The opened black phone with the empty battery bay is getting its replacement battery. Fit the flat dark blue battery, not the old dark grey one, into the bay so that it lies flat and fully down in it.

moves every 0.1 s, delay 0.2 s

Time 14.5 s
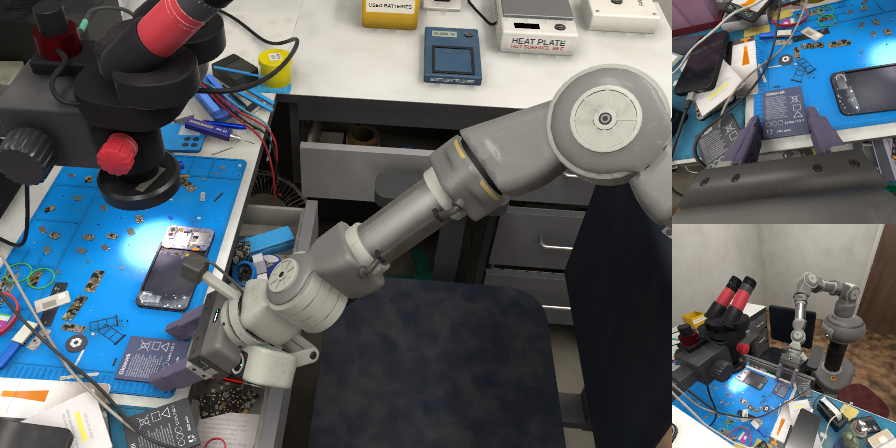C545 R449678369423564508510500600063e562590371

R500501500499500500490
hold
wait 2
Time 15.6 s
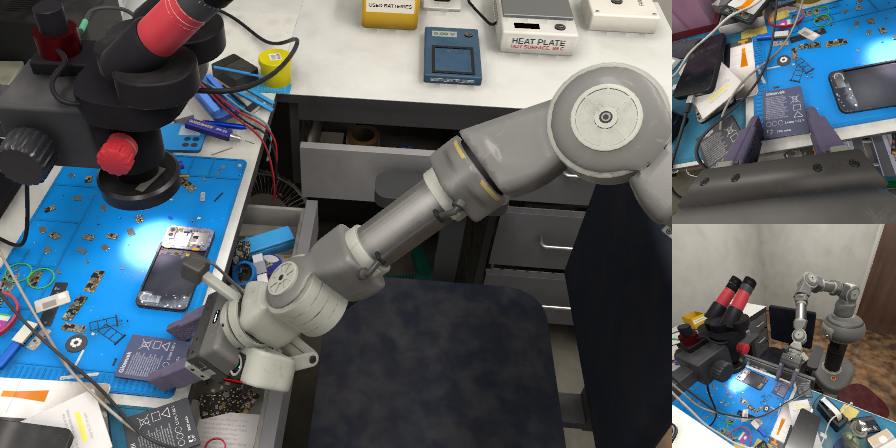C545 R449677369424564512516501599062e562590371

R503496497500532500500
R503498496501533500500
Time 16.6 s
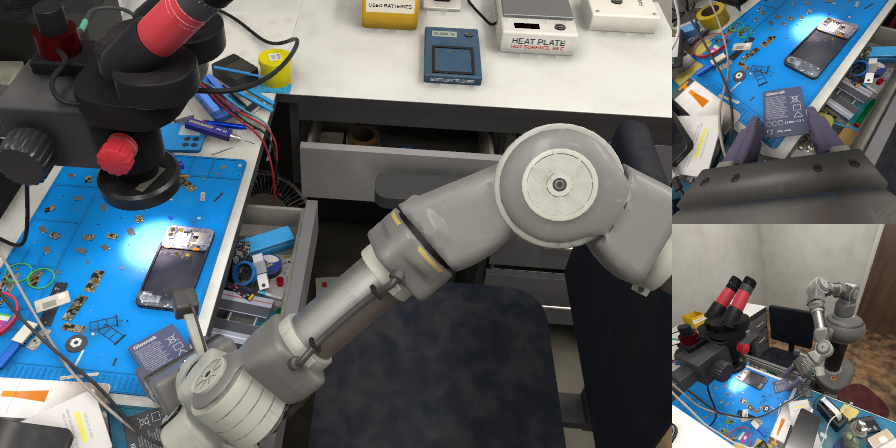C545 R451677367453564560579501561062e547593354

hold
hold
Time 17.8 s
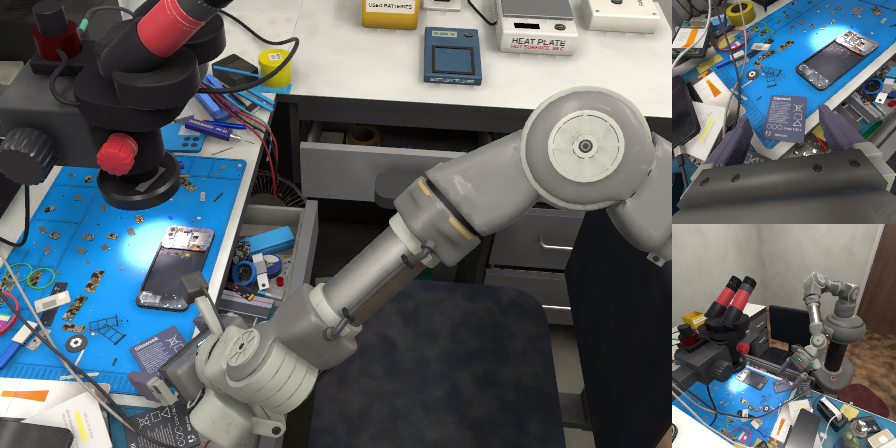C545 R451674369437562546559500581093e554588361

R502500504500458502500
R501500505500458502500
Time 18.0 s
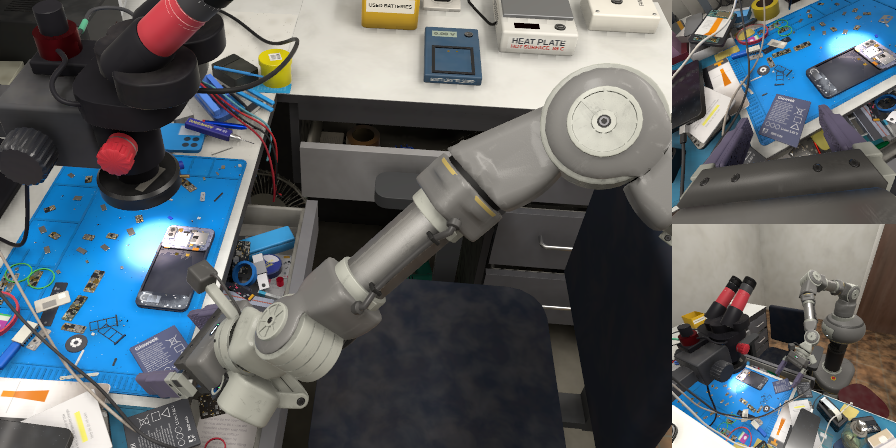C545 R451673369428561532541500591093e559587367

R501500505500458502500
R500499505499459503500
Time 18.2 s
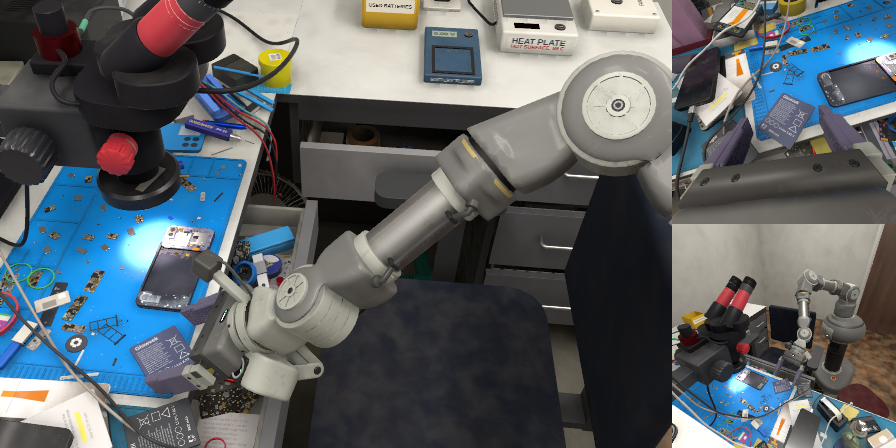C545 R451673370422561515519500598093e564588372

R500499505499459503500
R500499505499462503500
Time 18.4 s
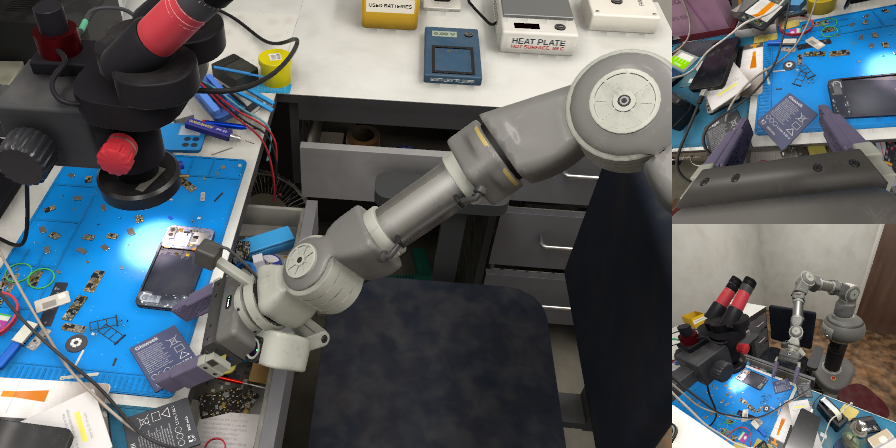C545 R451673370420560497497500600093e568590376

R501500505499466502500
R501500504499473501500
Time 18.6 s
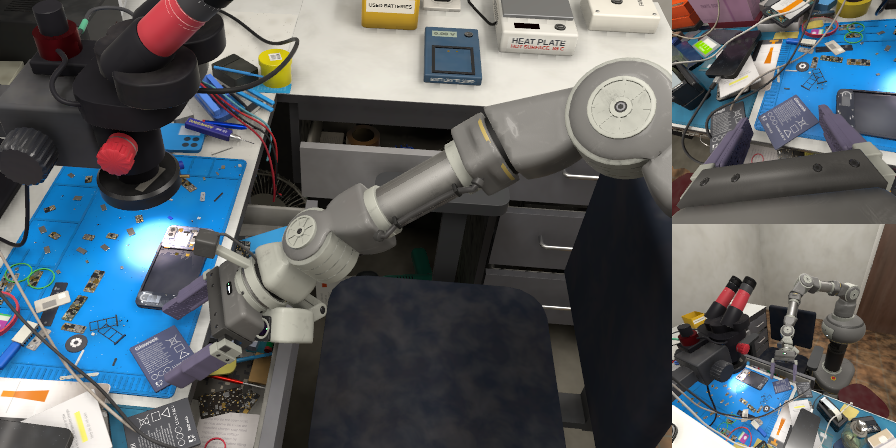C545 R451673371422559479475501597093e569595378

R501501503500480501500
hold
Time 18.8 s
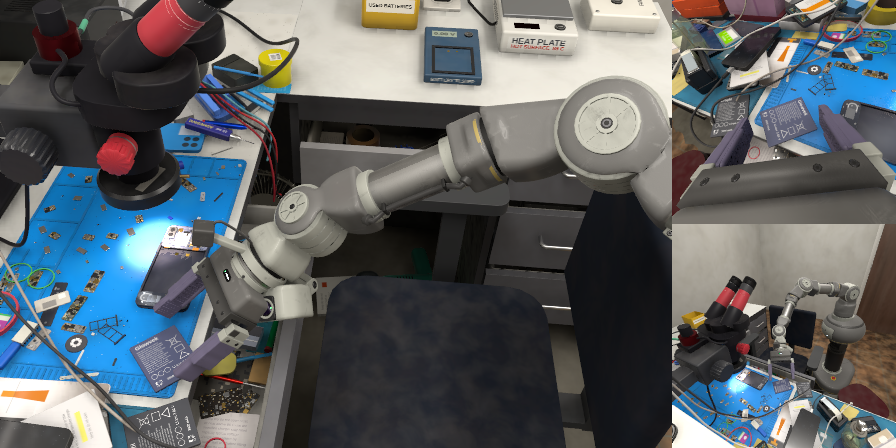C545 R451673372427558464456501590093e567600378

hold
hold
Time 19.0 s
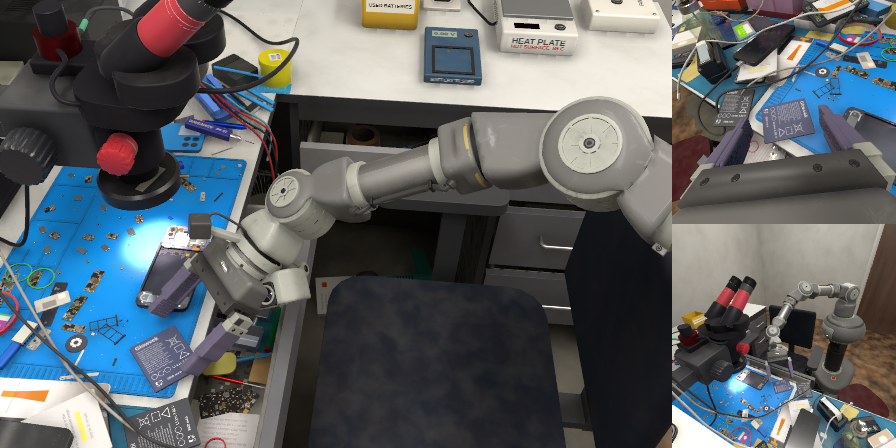C545 R451673372432558455445501583093e564604377

R500499500
hold
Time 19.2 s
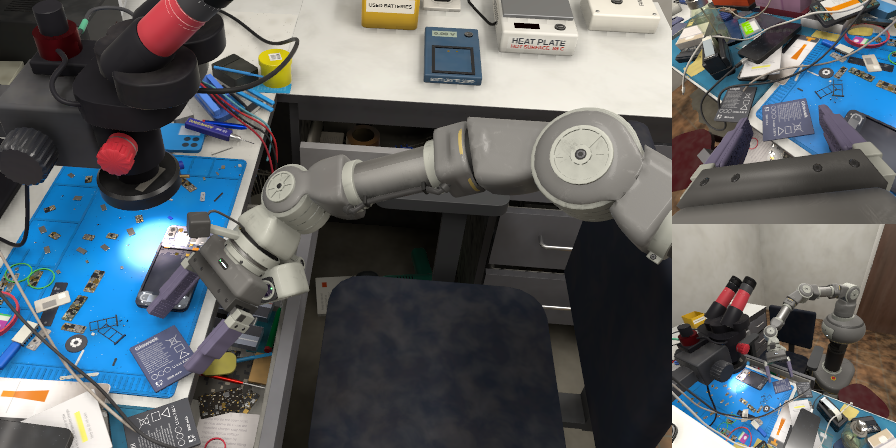C545 R451674373434557452441500581093e563606376

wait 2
R500503500
R500507500
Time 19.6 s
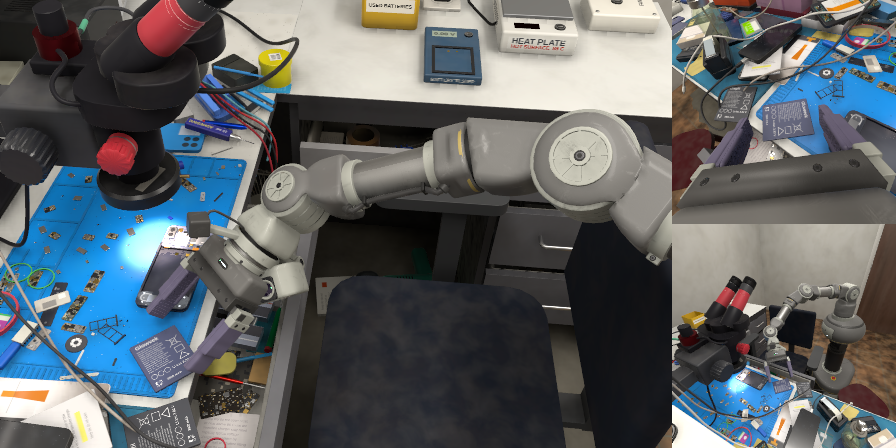C545 R451673373434557452441500581093e563606376

R500510500
R500510500
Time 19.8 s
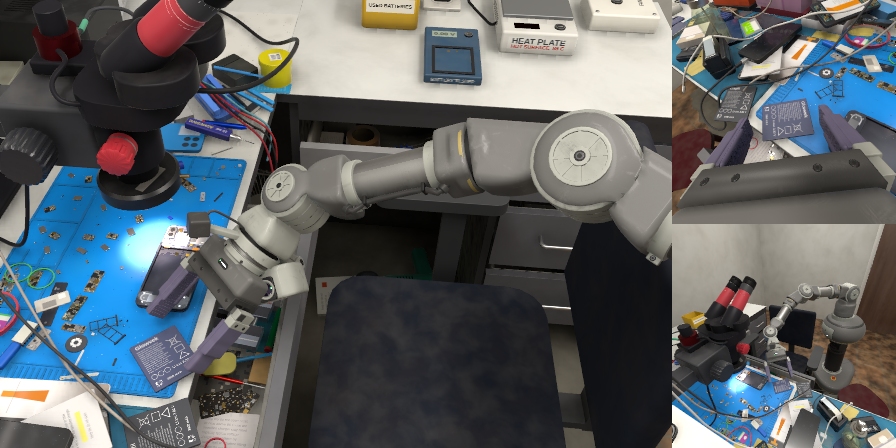C545 R451674373434557452441500581093e563606376

R500508500
hold
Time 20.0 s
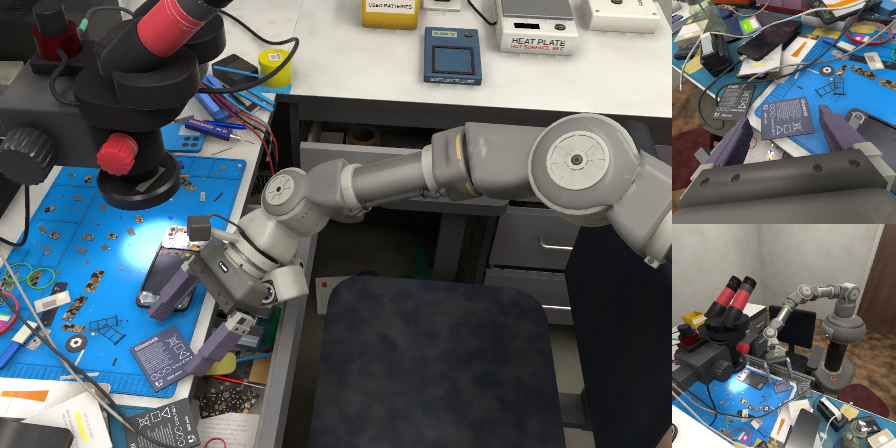C545 R451676373434557452441500581093e563607376

hold
R500500500500500500460
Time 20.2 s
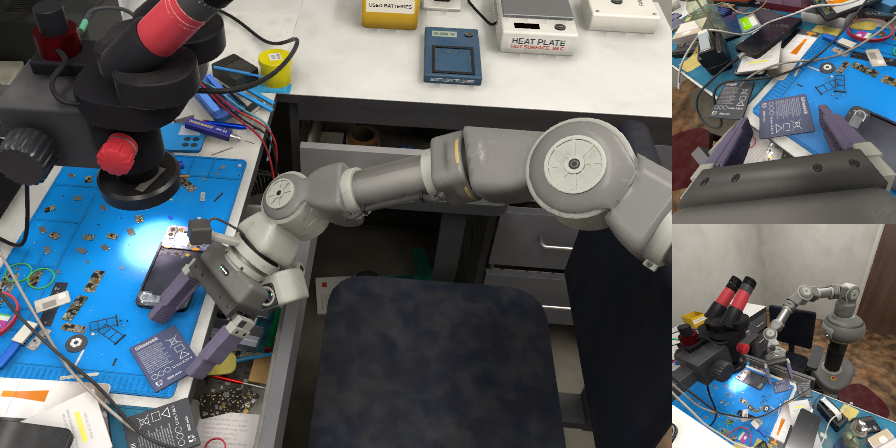C545 R451677373434557452441500581093e563609376

R500499500500500500460
R500499500500500500460
hold
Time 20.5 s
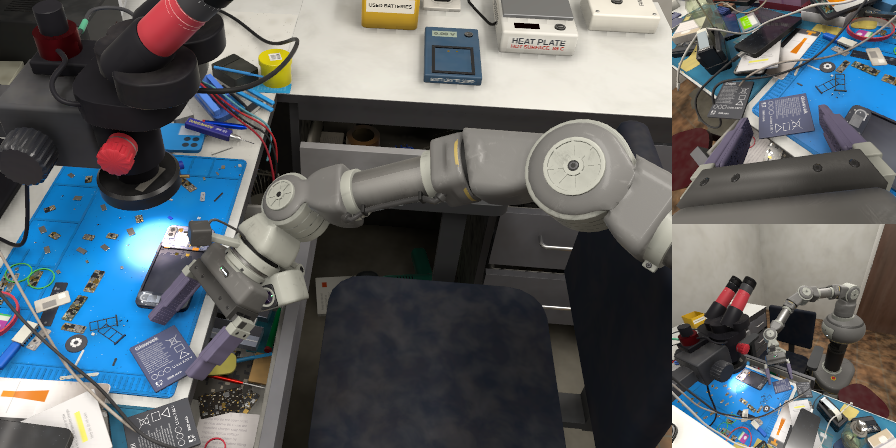C545 R451677373434557452441500581093e563609376

R500499499500500500460
R500500499500500500490
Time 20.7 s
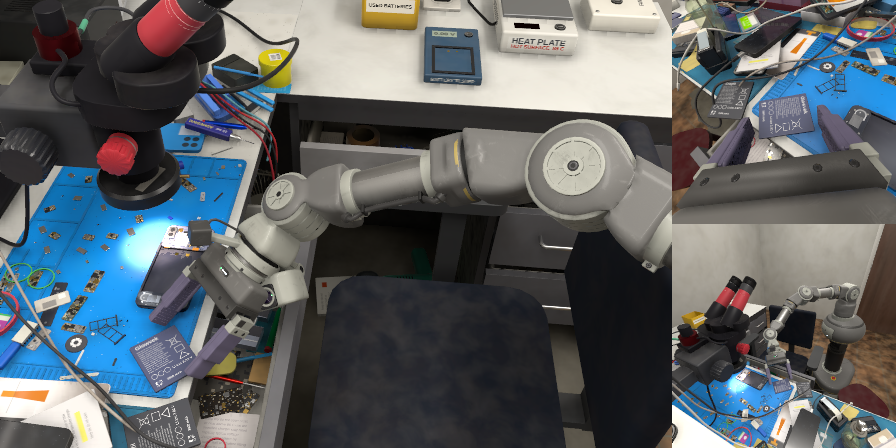C545 R451677373434557452441500581078e563609376

R500499499500500500490
R500496500500500500490
R500492500
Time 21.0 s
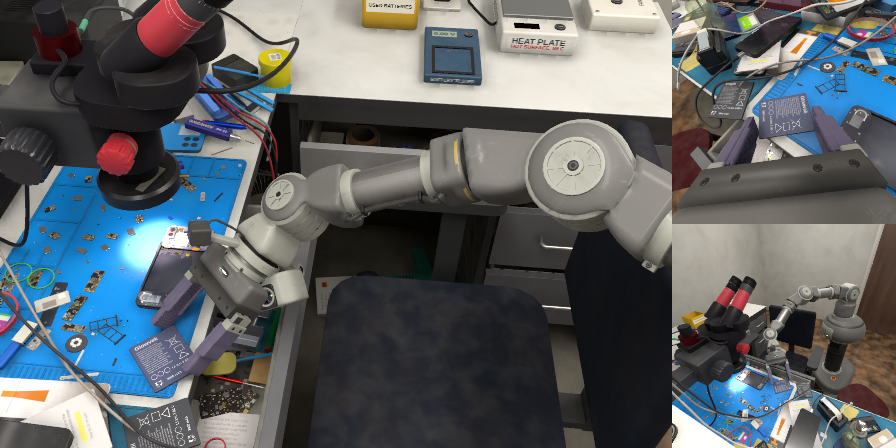C545 R451677373434557452441500581076e563609376

R501487500
R501485500
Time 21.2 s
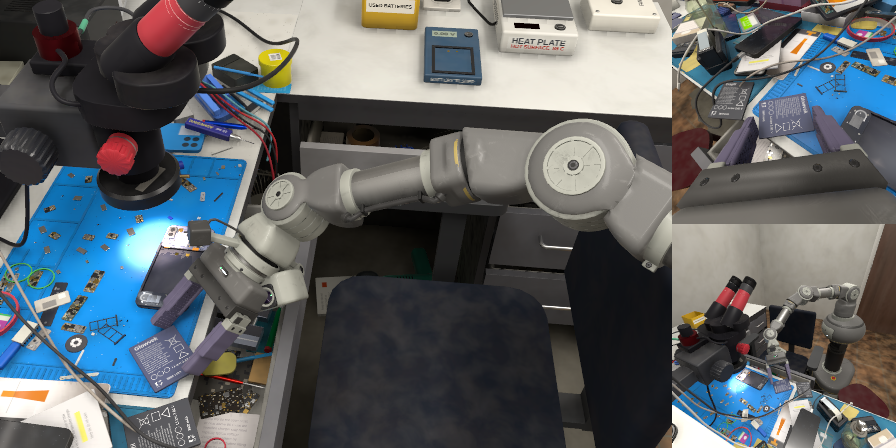C545 R451677373434557452441500581076e563609376

R501488500
hold
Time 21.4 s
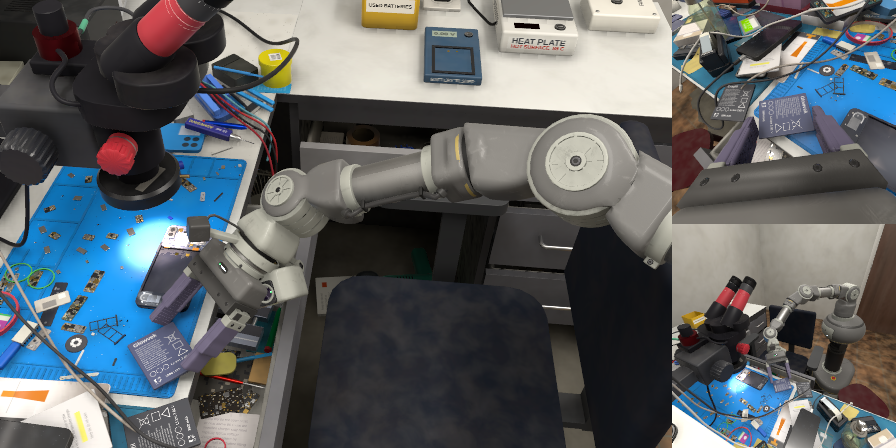C545 R451675373434557452441500581076e563607376

hold
hold
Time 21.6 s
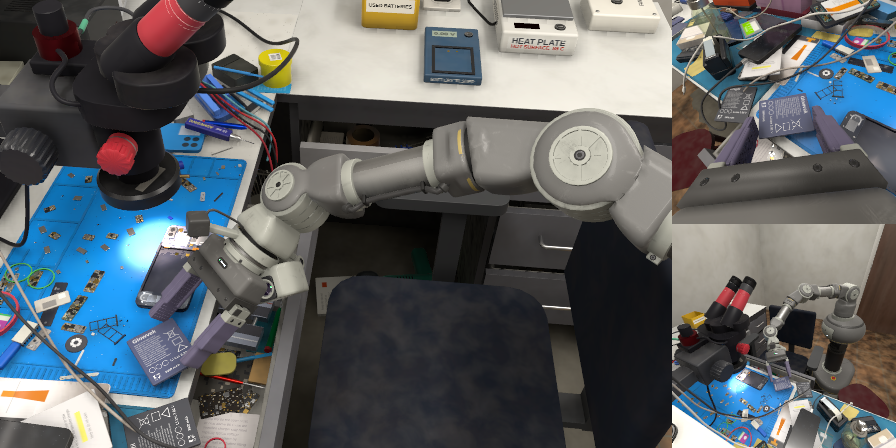C545 R451673373434557452441500581076e563606376

hold
R500499505500504500500
R501499512500508500500
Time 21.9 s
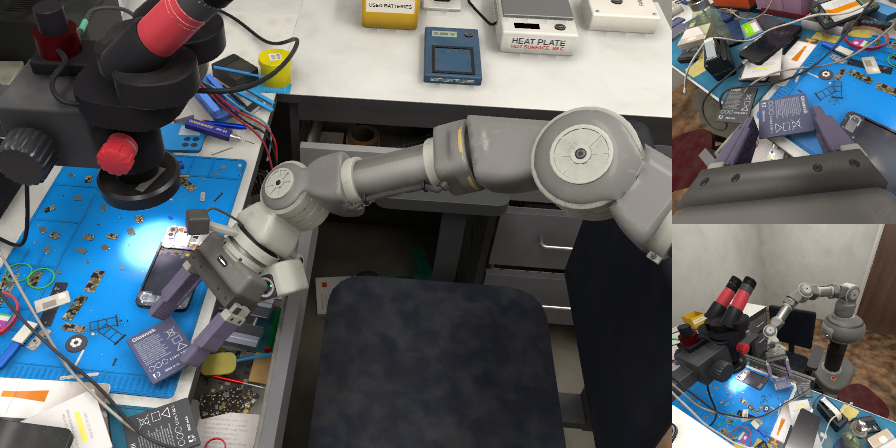C545 R451673373434557452441500581076e563605376

R503499523500516501500
R504500532500522501500
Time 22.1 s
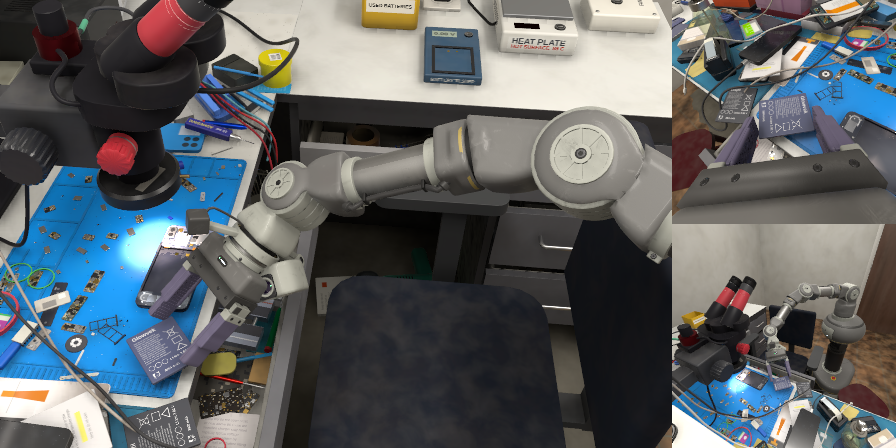C545 R451673373434557452442500581076e563605376

R505500539500527500500
R506499544500530500500
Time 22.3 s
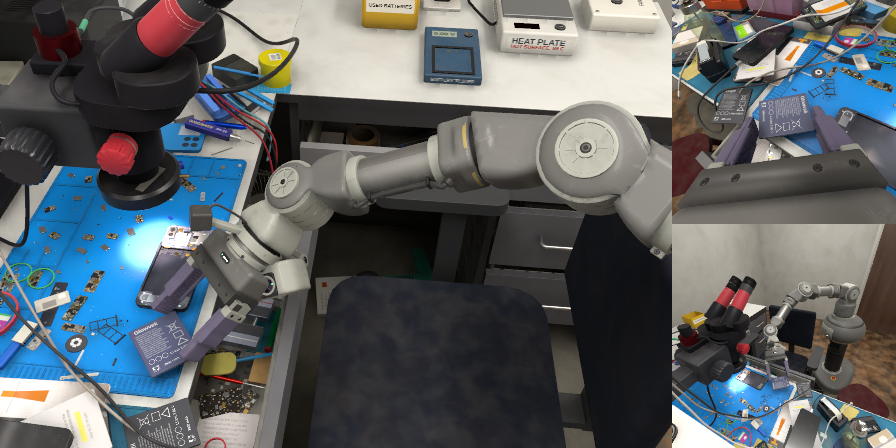C545 R451672376430557457447500585076e565604377

R507500546500531500500
R508499546500532500500
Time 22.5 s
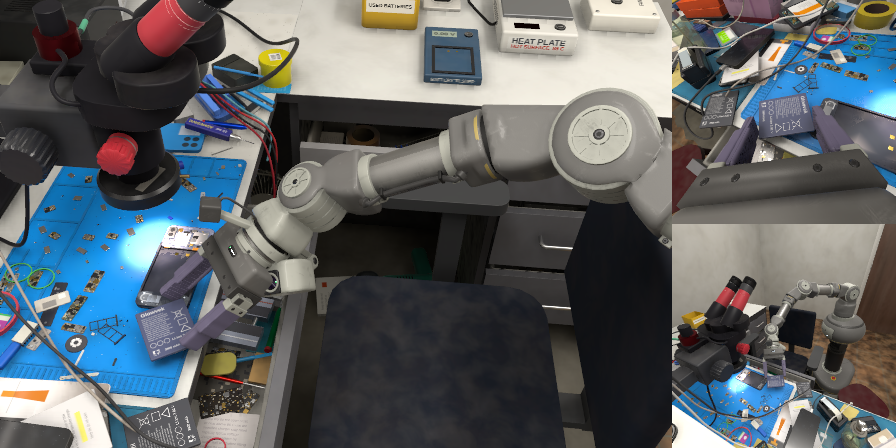C545 R452672382425557467460500591076e568602379

R508499544500530500500
R507499538501527500500
